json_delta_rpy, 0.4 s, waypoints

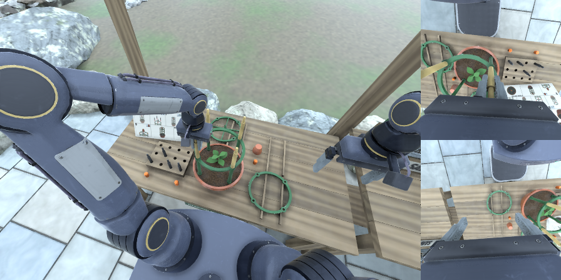R 321 -260 483, 0 0 -100, 0 100 0, 110. L 367 169 366, 0 0 -100, 0 100 0, 15. Base. Camera 42 20 900, 56 16 -81, 28 -96 0

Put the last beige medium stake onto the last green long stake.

{"right": {"position": {"x": -0.1, "y": 0.1, "z": 0.1}, "rotation": {"roll": 0.0, "pitch": -0.1, "yaw": 0.0}}, "left": {"position": {"x": 0.0, "y": 0.2, "z": -6.7}, "rotation": {"roll": -0.1, "pitch": 0.0, "yaw": 0.0}, "grip": 0.00}, "base": {"forward": 0.0, "left": 0.1, "turn_left": 0.0}}
